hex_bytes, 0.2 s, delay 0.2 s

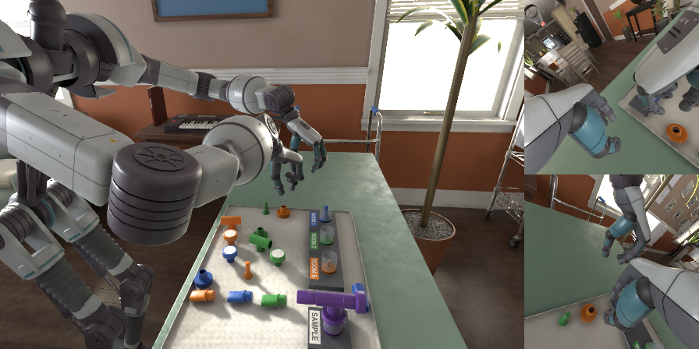R 68 471 889, 2 100 1, 81 -2 59, 13, tips 21 35 153, 23 81 155, 9 55 93. L 145 443 1003, 0 100 1, -88 0 48, 35, tips 22 -30 153, 30 -86 154, 6 -86 154. Base. Camera 592, -1 43 90, 100 3 0

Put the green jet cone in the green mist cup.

8D378D87B8097ED7B2E48800800800800800800800800800800800800800800800B4E800800800800800800800800800800800800
